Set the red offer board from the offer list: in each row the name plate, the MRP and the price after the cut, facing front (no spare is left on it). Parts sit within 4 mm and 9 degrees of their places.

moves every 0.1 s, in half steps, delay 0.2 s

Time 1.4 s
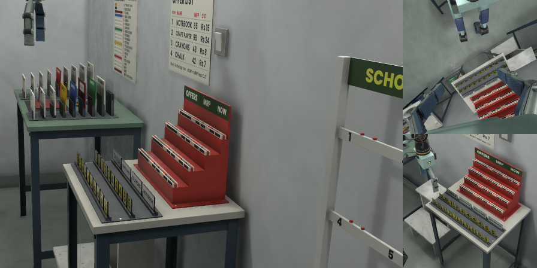C514 R384540632501600500491500600138e300488654

hold
B502498500
B508494500
B517488500
B525482500
B531476500
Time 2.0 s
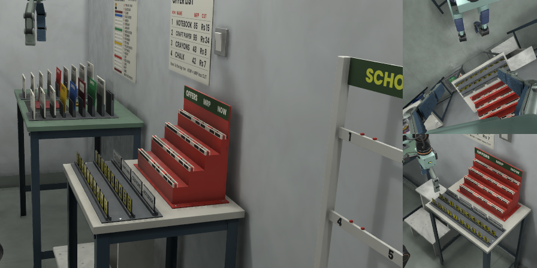C514 R388540630501600500491501600138e304488651

B537472499
B542469499
B546466500
B547465500
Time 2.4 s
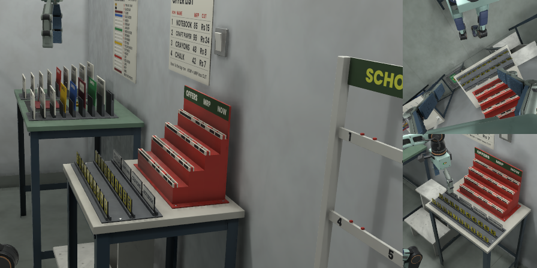C514 R404540619501600500491500600138e321488641

B547465499
B546466499
B543468500
B539470500
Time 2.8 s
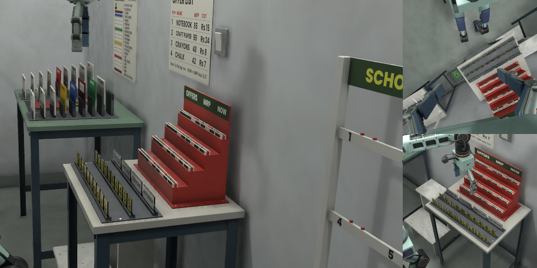C514 R426540606501600500491500600138e343488628

B534474500
B527480500
B520485500
B512491499
